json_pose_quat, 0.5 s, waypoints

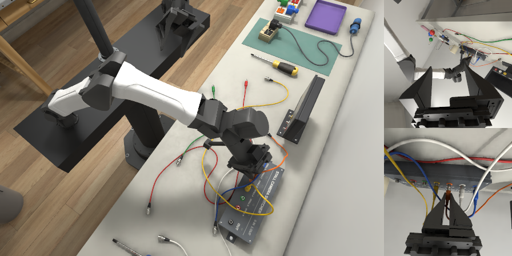R 664 -118 871, 75 -9 -65, 8 100 -5, 10. L 251 65 982, 53 -79 -31, 53 60 -60, 75. Camera 653 -348 1511, -30 36 -88, 81 58 -4
{"right": {"position": [0.664, -0.118, 0.871], "rotation": [0.415, 0.025, 0.909, -0.039], "gripper": 0.010}, "left": {"position": [0.251, 0.065, 0.982], "rotation": [0.395, 0.118, 0.802, -0.433], "gripper": 0.075}}

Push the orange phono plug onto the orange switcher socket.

{"right": {"rotation": [0.419, 0.018, 0.907, -0.039], "gripper": 0.000}, "left": {"position": [0.250, 0.065, 0.982]}}
